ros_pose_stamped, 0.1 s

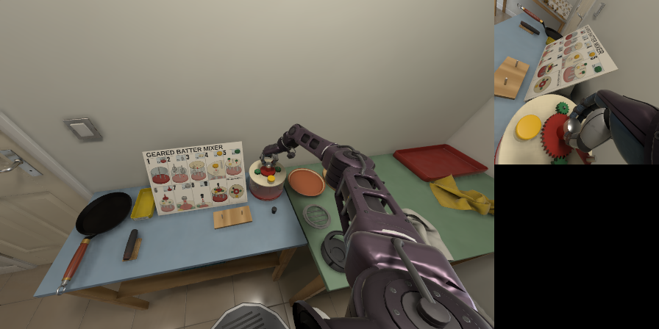R 604 -318 177, 0 0 -100, 65 76 0, 21, tips 13 22 104, 20 55 105, 5 56 105, -8 34 54, -18 33 49. Base. Head -21 44. Camera 128 -33 706, 67 -25 -70, -36 -93 0
pose: {position: {x: 0.6044, y: -0.3183, z: 0.1773}, orientation: {x: -0.345, y: -0.939, z: 0.000, w: 0.002}}
gripper: {position: 0.0206}
thumb: {thumb_x: 0.0135, thumb_y: 0.0221, thumb_z: 0.1040}
index: {index_x: 0.0200, index_y: 0.0549, index_z: 0.1051}
middle: {middle_x: 0.0049, middle_y: 0.0557, middle_z: 0.1047}
ring: {ring_x: -0.0080, ring_y: 0.0339, ring_z: 0.0544}
little: {little_x: -0.0176, little_y: 0.0332, little_z: 0.0489}
base: {forward: 0.0000, left: 0.0000, turn_left: 0.000}
head: {pan: -0.363, tilt: 0.769}

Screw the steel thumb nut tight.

pose: {position: {x: 0.6049, y: -0.3181, z: 0.1773}, orientation: {x: -0.361, y: -0.932, z: 0.000, w: 0.003}}
gripper: {position: 0.0056}
thumb: {thumb_x: 0.0145, thumb_y: 0.0402, thumb_z: 0.0990}
index: {index_x: 0.0190, index_y: 0.0459, index_z: 0.1031}
middle: {middle_x: 0.0049, middle_y: 0.0467, middle_z: 0.1017}
ring: {ring_x: -0.0080, ring_y: 0.0340, ring_z: 0.0523}
little: {little_x: -0.0176, little_y: 0.0332, little_z: 0.0469}
base: {forward: -0.0001, left: 0.0000, turn_left: 0.000}
